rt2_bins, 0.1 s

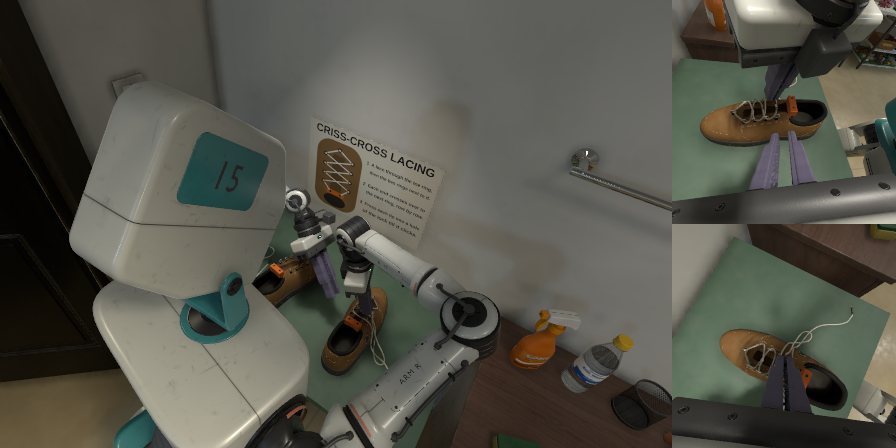R 433 -54 136, 13 -22 -97, -87 -49 0, 3. L 402 42 137, -10 -67 -73, -94 -19 29, 15. Base. Camera -52 -315 924, 56 46 -68, 70 -71 9

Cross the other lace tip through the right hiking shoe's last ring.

0 128 129 128 128 128 128 255 128 128 128 128 128 128 226 128 128 128
